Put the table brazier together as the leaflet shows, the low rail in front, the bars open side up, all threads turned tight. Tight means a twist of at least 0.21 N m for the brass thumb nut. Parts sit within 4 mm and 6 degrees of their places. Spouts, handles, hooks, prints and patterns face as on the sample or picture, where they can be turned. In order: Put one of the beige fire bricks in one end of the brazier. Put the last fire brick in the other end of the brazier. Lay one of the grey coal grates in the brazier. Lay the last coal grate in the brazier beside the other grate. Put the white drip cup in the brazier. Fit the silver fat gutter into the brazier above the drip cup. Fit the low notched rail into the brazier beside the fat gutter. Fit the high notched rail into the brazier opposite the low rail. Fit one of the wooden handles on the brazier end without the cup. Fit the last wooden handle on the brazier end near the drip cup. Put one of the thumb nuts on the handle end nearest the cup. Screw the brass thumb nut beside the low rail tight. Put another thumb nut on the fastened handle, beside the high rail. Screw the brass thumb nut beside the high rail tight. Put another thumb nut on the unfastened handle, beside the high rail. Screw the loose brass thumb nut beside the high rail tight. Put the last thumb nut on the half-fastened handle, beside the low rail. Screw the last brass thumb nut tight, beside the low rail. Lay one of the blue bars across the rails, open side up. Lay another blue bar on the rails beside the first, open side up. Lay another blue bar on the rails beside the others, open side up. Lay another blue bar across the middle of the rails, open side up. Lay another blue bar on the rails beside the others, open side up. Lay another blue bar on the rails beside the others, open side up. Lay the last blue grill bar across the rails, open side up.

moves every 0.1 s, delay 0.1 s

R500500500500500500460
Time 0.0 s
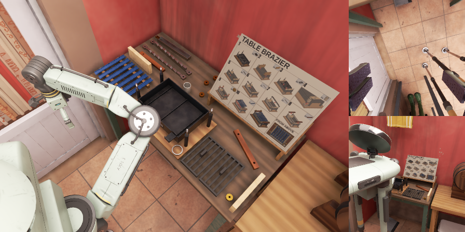C558 R396702380500600500545500411120e477662346

R506500501500503500460
R514501503500508500460
R525502506500513500460
R534502508500517500460
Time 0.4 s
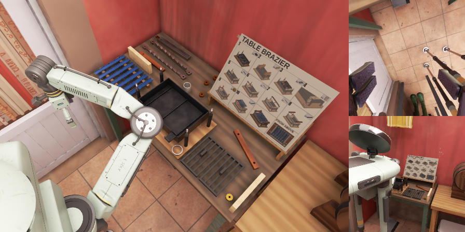C558 R399702381500600500538500408105e479662345

R539502509500520500460
R541502509500521500460
R541503509500521500460
R541503509500521500462e520498478
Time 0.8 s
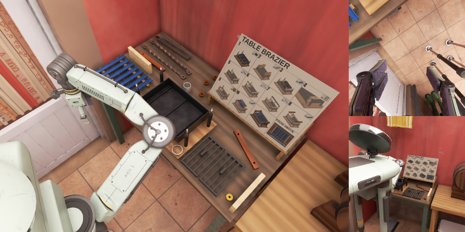C558 R415703384500600500512500401069e488663337

R540503509500521500500
R540502509500521499500
R541502510500521499500
R541502510500521499500
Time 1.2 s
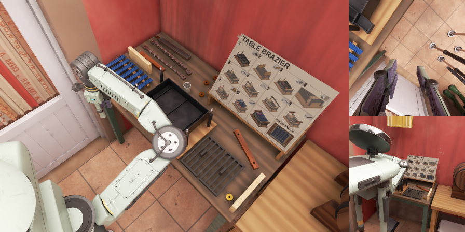C558 R430704387499600500485500401037e496663329

R540503509500521500500
R539503508500520500500e511498482
R541502509500521500500
R541502509500521499500
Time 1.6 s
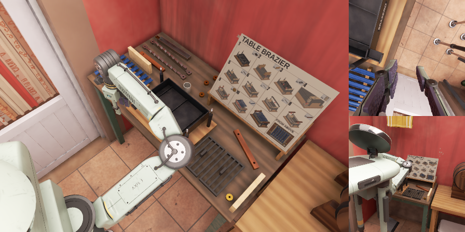C558 R448705391500600500454500411036e501663321

R539502509500520499500
R536502509500519500500
R530502507500516500500
R522502505500512500500
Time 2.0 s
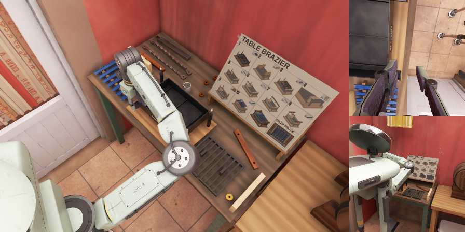C558 R464706395499600500431499428036e504663316

R512501503501506499500
R506500501
hold
R500500500500500500500
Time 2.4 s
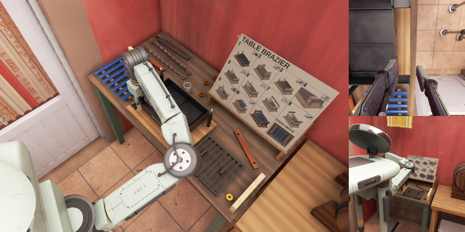C558 R469706395500600500425500434036e505664315

hold
B500501500
B501504500
B503509500
B505514500
B506518500
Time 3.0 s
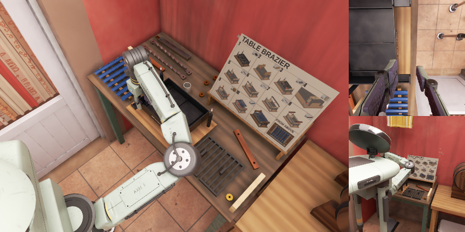C558 R468706397500600500425500434036e505664316

B507522500
B509525500
B510529500
B511533500
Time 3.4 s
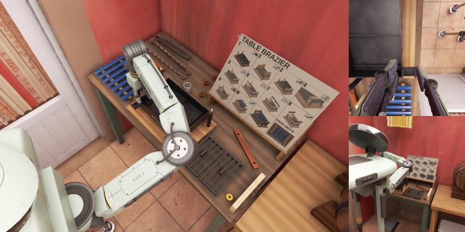C558 R467706406500600500425500434036e504664325

B512536500
B513539500
B514540500
B515543500
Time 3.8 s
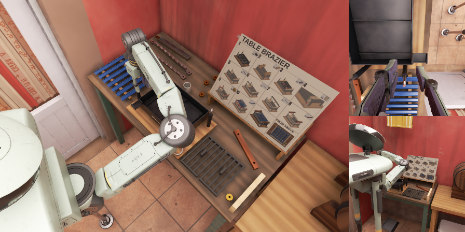C558 R465706421500600500425500434036e501664340

B515545499
B515546499
B515547500
B516547500
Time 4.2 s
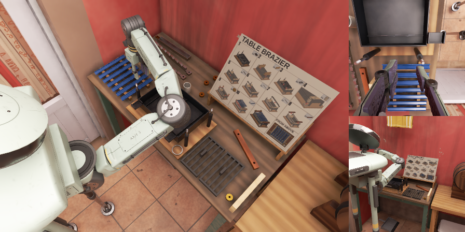C558 R462706440500600500425500434036e499664359

B516547500
B516547500
B515545500
B515544500
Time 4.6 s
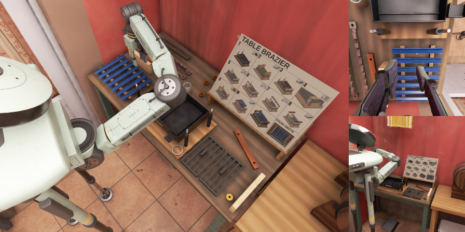C558 R460707460500600500425500434036e496664379

B514541500
B513540500
B512537500
B512535500
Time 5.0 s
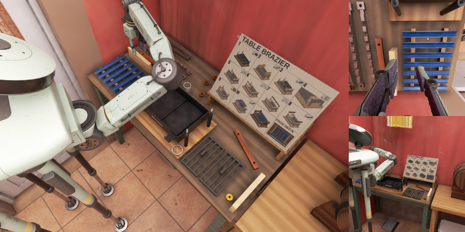C558 R457707478500600500425500434036e493664397

B511531500
B509527500
R500499499 B508524500
B506520500
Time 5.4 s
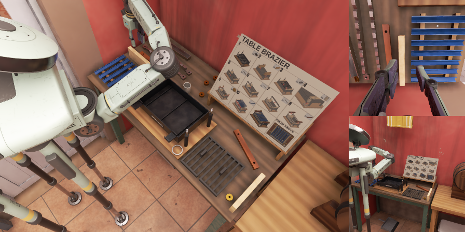C558 R455707492500600500425500434036e492664411

B505515500
B504511500
B503506500
hold
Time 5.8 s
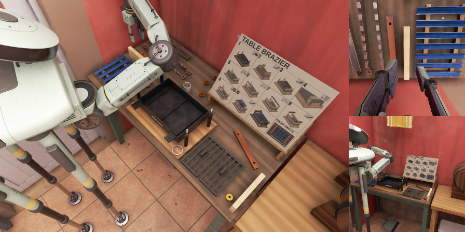C558 R454706499500600500425500434036e490663418

hold
hold
hold
hold
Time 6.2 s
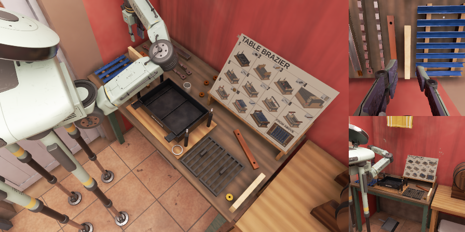C558 R454706499500600500425500434036e491663418

R500500500500495500500
R500500500500490500500
R500501500500485500500
R500502500500482500500
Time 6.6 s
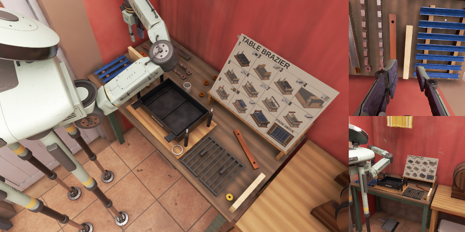C558 R454706499500600500431500427036e491664419

R500502500500479500500
R499502500500479500500
R500502500500479500500
R500502500500480500500e501504502
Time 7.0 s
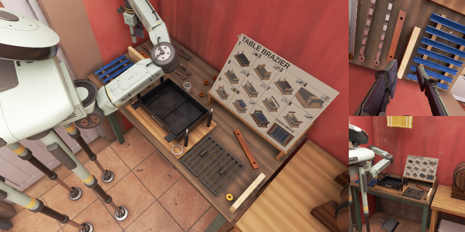C558 R454707499500600500452500412036e492667420

R500502500500479500500
R499502500500479500500
R499502500500479500500
R500502500500479500500
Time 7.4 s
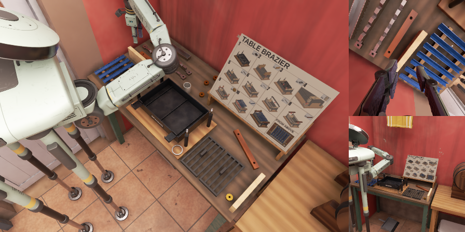C558 R454708499500600500483500401036e492670420

R500503500500479500500
R500502500500479500500e500503501
R500502500500480500500e499497499
R500502500500480500500e498490497
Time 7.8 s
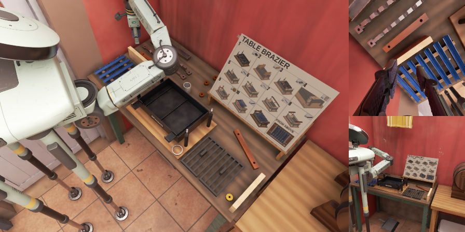C558 R454709499499600500513500401036e493673421

R500502500500480500500
R500502500500479500500
R500502500500479500500e501504501
R500502500500479500500
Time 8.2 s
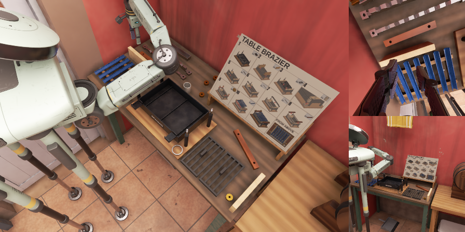C558 R454710499500600500541500409036e493671421

R500502500500479500500
R500502500500479500500e500504502
R500502500500480499500e499493497
R500502500500479499500e498490497
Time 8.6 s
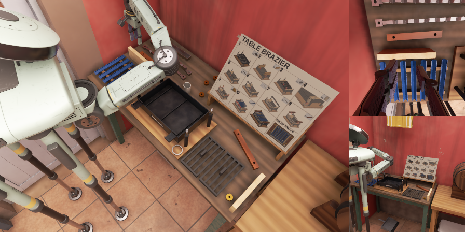C558 R454710499499600500563500423036e493673421

R500502500500479500500
R500503500500479501500
R500502500500480500500
R499502500500479500500e500503502
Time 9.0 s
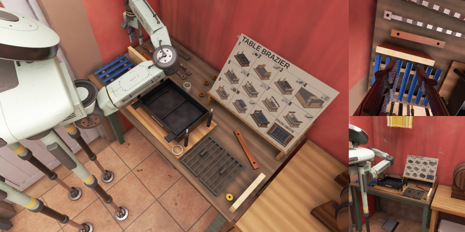C558 R454711499500600500583500444036e493672421

R499502500500479500500
R500502500500479500500
R500502500500479500500e499494498
R500502500500479500500e498490498
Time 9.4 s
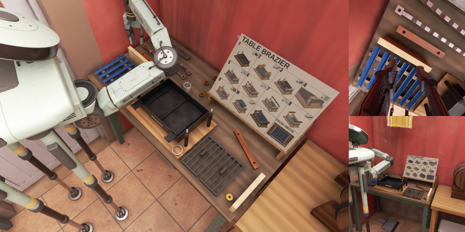C558 R454712499500600500597500475036e493674421

R500502500500480500500
R500502500500479500500
R500503500500480500500
R500502500500479500500e501503500
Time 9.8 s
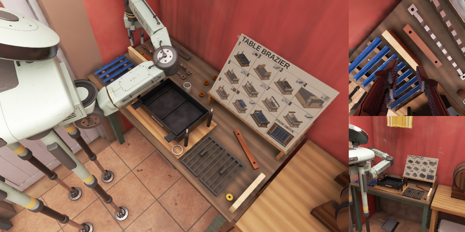C558 R454713499500600500600500504036e493673421

R500502500500479500500
R500502500500479500500
R499502500500480500500e499494498
R499502500500480500500e498489497
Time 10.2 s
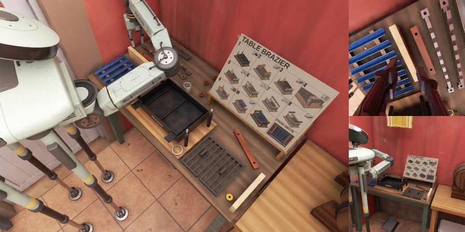C558 R454714499500600500594500533036e493675421

R500501500500479500500
R500502500500479500500
R500502501500479500500
R500502500500480500500e501504501
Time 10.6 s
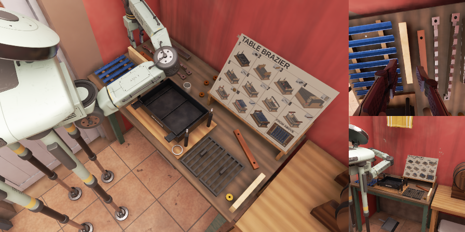C558 R454715499500600500581500559036e493673421

R500502500500479500500
R500502500500479500500
R500503500500479500500e500501500
R500502500500481500500e499490496
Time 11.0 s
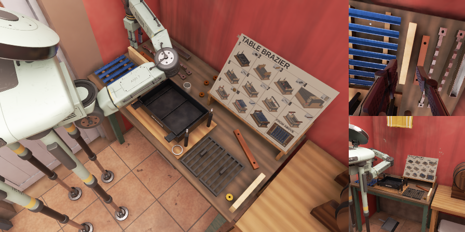C558 R453716499500600500560500580036e494676421

R500501500500488500500
hold
hold
R501500500500500500500
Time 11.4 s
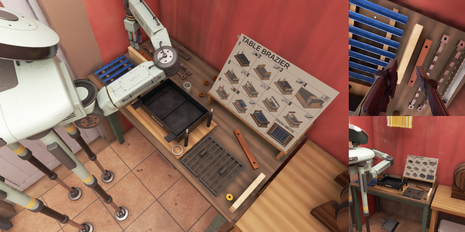C558 R453716499500600500547500588036e493673421

hold
hold
R500501500500492500500e499499501
R499502500500484500500
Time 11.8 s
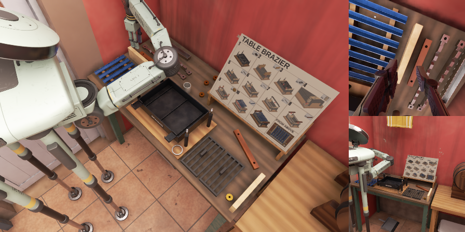C558 R454716499500600500547500588036e493673421

R500502500500479500500
R500502500500479500500
R500502500500479500500
R499502500500479500500e500502501
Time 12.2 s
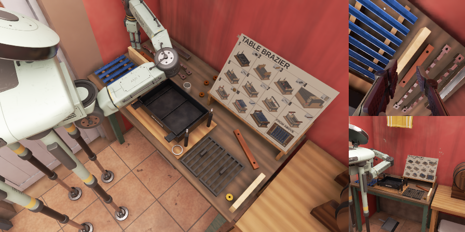C558 R454717499500600500520500598036e494675421

R500502500500479500500
R500502500500479500500
R500502500500480500500e499493498
R500503500500480500500e499489496
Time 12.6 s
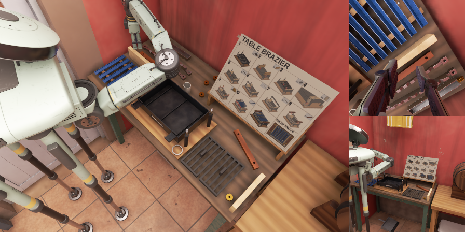C558 R454718499500600500493500600036e494677421

R500502500500479500500
R500502500500479500500
R500502500500479500500
R500502500500479500500e501504500
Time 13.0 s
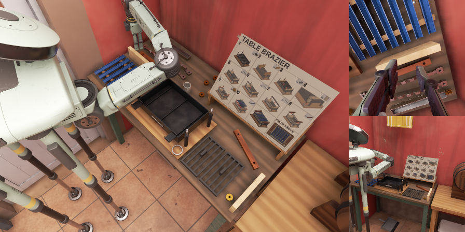C558 R454719500500600500461500592036e494675421

R499502500500480500500
R499502500500480500500
R499502500500479500500
R500502500500479500500e500496498
